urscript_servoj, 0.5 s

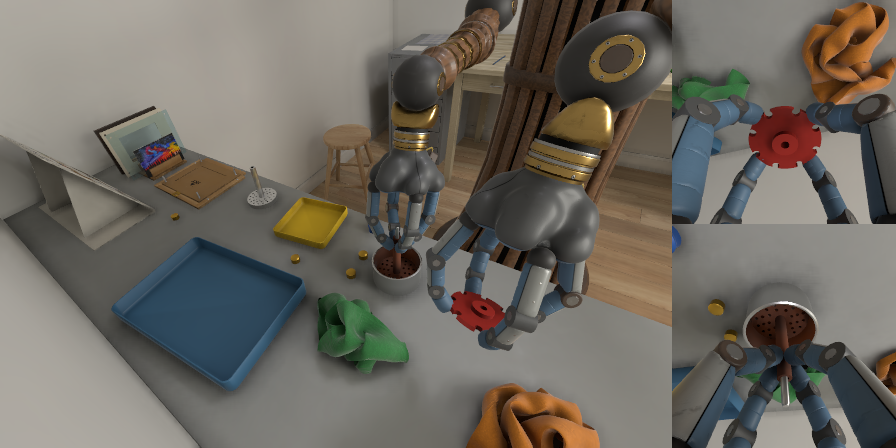R joints -50 17 38 79 -7 -72 -43, 699 -1 110, 32 12 -94, 52 81 28, 11, tips 0 -15 178, 14 0 178, 0 16 178, -16 0 179. L joints 34 79 -127 84 50 -41 23, 795 208 194, 42 -3 -91, -52 81 -26, 69, tips 0 45 178, 44 0 178, 0 -43 179, -45 0 179. Torso joints 624. Camera 1059 283 564, -46 -60 -66, -73 68 -12
servoj([-0.8753, 0.2919, 0.6684, 1.3805, -0.1284, -1.2644, -0.7564]) # right
rq_move(240) # right
set_thumb([0.000, -0.015, 0.178]) # right
set_index([0.014, 0.000, 0.178]) # right
set_middle([0.000, 0.016, 0.178]) # right
set_ring([-0.016, 0.000, 0.179]) # right
servoj([0.6006, 1.3772, -2.2165, 1.4602, 0.8731, -0.7163, 0.4024]) # left
rq_move(165) # left
set_thumb([0.000, 0.045, 0.178]) # left
set_index([0.044, 0.000, 0.178]) # left
set_middle([0.000, -0.043, 0.179]) # left
set_ring([-0.045, 0.000, 0.179]) # left
set_torso([0.624])

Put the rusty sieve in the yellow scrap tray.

servoj([-0.8764, 0.2913, 0.6652, 1.4043, -0.1273, -1.2860, -0.7552]) # right
rq_move(255) # right
set_thumb([0.000, -0.008, 0.175]) # right
set_index([0.003, 0.001, 0.172]) # right
set_middle([0.000, 0.005, 0.173]) # right
set_ring([-0.004, 0.000, 0.172]) # right
rq_move(184) # left
set_thumb([0.000, 0.037, 0.176]) # left
set_index([0.033, 0.000, 0.175]) # left
set_middle([-0.001, -0.030, 0.174]) # left
set_ring([-0.035, 0.000, 0.176]) # left
